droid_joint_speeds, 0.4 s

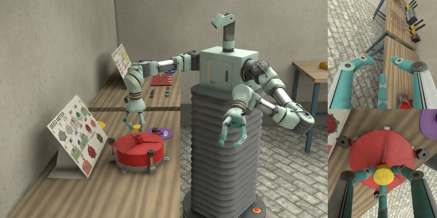R joints 90 19 -84 66 127 -118 -52, 611 -122 173, 0 0 -100, -76 65 0, 41, tips 0 -27 146, 27 15 146, -24 15 146. L joints 47 55 -34 128 68 -116 -98, 562 359 234, 79 21 -58, 61 -11 79, 48, tips 0 32 147, 28 -16 147, -28 -15 147. Torso joints 376. Base. Camera 1579 995 844, -67 -65 -37, -69 73 -3

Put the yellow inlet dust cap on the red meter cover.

[0.00, -0.01, 0.00, -0.01, 0.00, 0.00, 0.00, 0.82, 0.003, -0.001, 0.003, -0.001, 0.001, 0.000, -0.003, -0.001, 0.002, 0.00, 0.00, 0.00, 0.00, 0.00, 0.00, 0.00, 0.66, 0.000, 0.000, 0.000, 0.000, 0.000, 0.000, 0.000, 0.000, 0.000, 0.000, 0.000, 0.000, 0.000]
